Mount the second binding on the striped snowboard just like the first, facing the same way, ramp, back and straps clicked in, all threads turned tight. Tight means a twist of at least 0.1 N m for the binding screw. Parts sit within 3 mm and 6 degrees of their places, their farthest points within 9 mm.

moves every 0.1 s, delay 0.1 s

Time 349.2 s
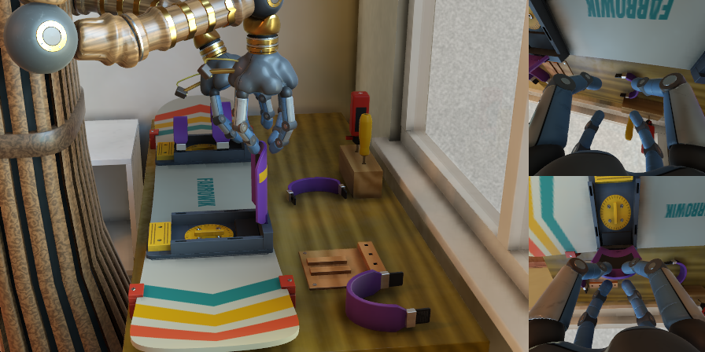C523 R499622593501600500567499574033t500474679i526500679m500526679r474500679e414561534 L491641660543588481431546556068t500543679i545500679m500455679r454500679e362555697

R502483495500504494500 Lt500488500i488500500m500512500r511500500
R503489494501506492500 Lt500495500i488500500m500512500r511500500
R504494491501508489500 Lt500495500i495500500m500505500r510500500
R506497489501509486500 Lt500497500i495500500m500505500r505500500
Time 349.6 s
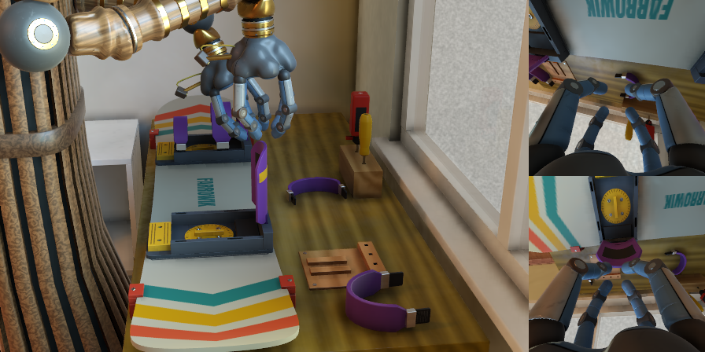C523 R501616591511599500572492569033t500474679i526500679m500527679r474500679e409558529 L491641660543588481431546556046t500533679i533500679m500467679r465500679e362555697

R506499488502510485500e480486479 Lt500498499i497500499m500503499r502500499
R506500489503511485500e479485480 Lt500493496i488500495m500513495r510500495
R506500488503510486500 Lt500498499i497500499m500503499r503500499
R507500487504510486500 Lt500494498i492500497m500508497r508500497
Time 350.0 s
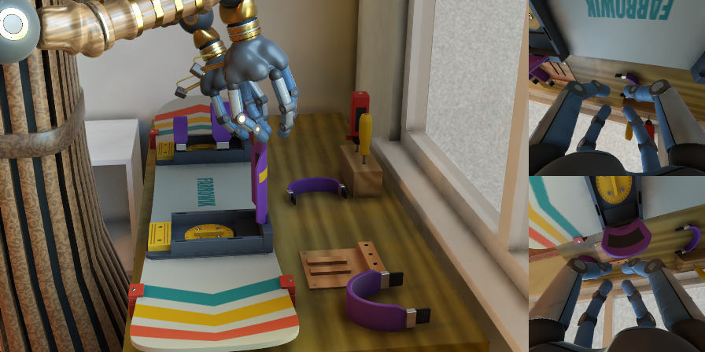C523 R505616585534594498579473555033t500474679i526500679m500526679r474500679e399552522 L491640660543588481431546556031t500527676i525500676m500476676r474500676e362555697

R509500486505511487500 Lt500491496i488500494m500511494r512500494
R511500483505512490500 Lt500490496i486500493m500513493r514500493
R514500479506513493500 Lt500507503i509500504m500490504r492500504
R517500475508514495500 Lt500511505r486500507
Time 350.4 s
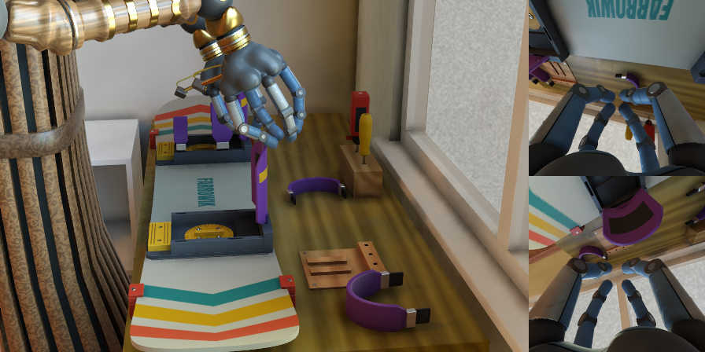C523 R509616578547588497581458540033t500474679i526500679m500526679r474500679e390549522 L491640660543588481431546556013t500518673i514500671m500486671r485500671e362555697

R520500473508514497500e492500506 Lr487500507
R521500471508515499500e497503508 Lt500503502
R521500470509515500500e499506511 Li502500501
R522500470509516500500e501507513
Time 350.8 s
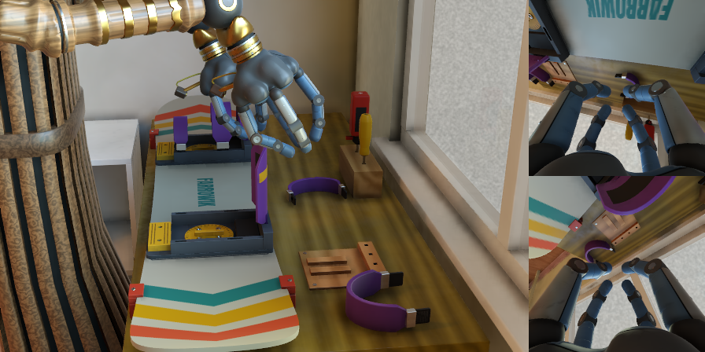C523 R518616565550587497586451515033t500474679i526500679m500526679r474500679e388550526 L491640660543588481431546556040t500530679i529500678m500471678r471500679e362555697

R521501472509516500500e505509514
R520503473508515501500
R518510476507514503500
R516518479506513506500
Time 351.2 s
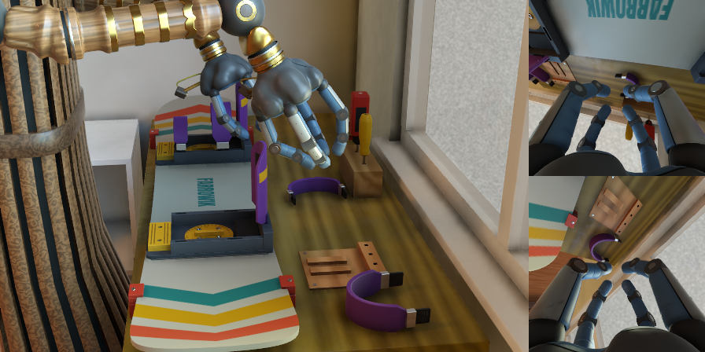C523 R526618552548588497587452488033t500474679i526500679m500526679r474500679e392555533 L491640660543588481431546556040t500530679i530500679m500470678r471500679e362555697

R514527482505512509500
R512533485504511512500
R511538488503510513500
R510540489502510514500e540516529
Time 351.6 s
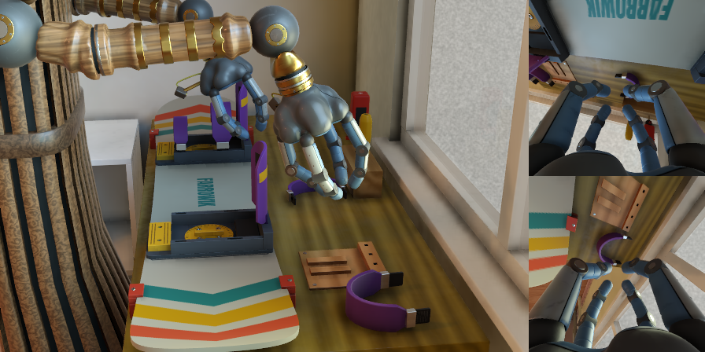C523 R532631543534594498589467468033t500474679i526500679m500526679r474500679e406563543 L491640660543588481431546556040t500530679i530500679m500470678r471500679e362555697

R510540489502510514500e543514532
R509538490502510514500
R508537491501509512500
R507536492499508511500
